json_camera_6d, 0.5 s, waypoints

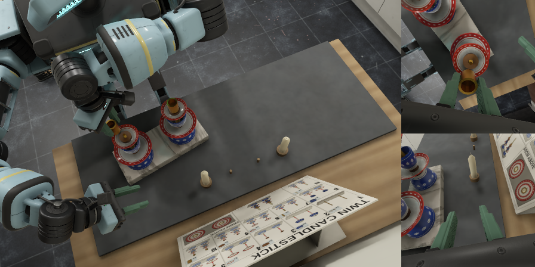R -160 164 810, 70 -11 71, 53 74 -41, 39. L -224 -20 789, 9 43 90, -30 87 -39, 28. Base. Camera 916, -8 -43 -90
{"right": {"position": [-0.160, 0.164, 0.810], "rotation": [0.483, -0.660, -0.576, 0.527, 0.744, -0.411], "gripper": 0.039}, "left": {"position": [-0.224, -0.020, 0.789], "rotation": [0.949, 0.237, -0.209, -0.303, 0.870, -0.389], "gripper": 0.028}, "base": [0.000, 0.000, 0.000]}

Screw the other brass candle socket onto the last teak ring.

{"right": {"position": [-0.160, 0.164, 0.810], "rotation": [0.483, -0.660, -0.576, 0.527, 0.744, -0.411], "gripper": 0.039}, "left": {"position": [-0.215, -0.018, 0.789], "rotation": [0.949, 0.237, -0.208, -0.303, 0.870, -0.390], "gripper": 0.000}, "base": [0.000, 0.000, 0.000]}
